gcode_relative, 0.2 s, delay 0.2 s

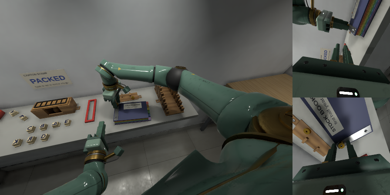R 555 -127 57, 0 0 -100, -71 70 1, 32. L 446 -20 83, 90 -42 -10, -9 4 -100, 12. Base. Head -33 46. Camera 135 -45 513, 58 -38 -72, -55 -83 0

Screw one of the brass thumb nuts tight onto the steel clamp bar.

T1 G91 G1 X0.3 Y0.4 Z0.2 A0.4 B-0.4 C25.6 S31.7
